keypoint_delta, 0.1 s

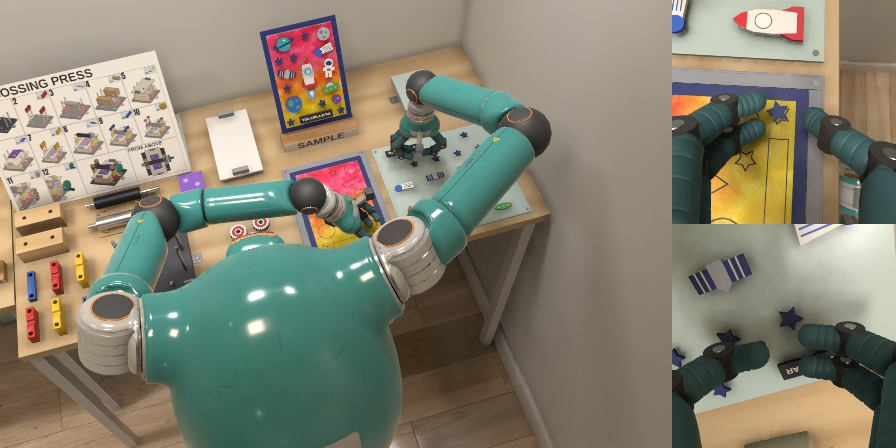R 133 1351 1022, 0 100 1, -100 0 3, 18, tips 0 -18 129, 12 17 130, -12 17 131. L 26 1337 814, 56 81 16, 27 0 -96, 26, tips 0 22 145, 12 -21 146, -12 -21 147. Base. Camera 1381, -4 85 53, 100 4 0

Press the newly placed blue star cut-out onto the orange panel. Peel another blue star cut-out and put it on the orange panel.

R497518492495500499504500499t500500500i500500500m500499500 L515501491502500495499500504t500500500i500499500m500499500 B500500500
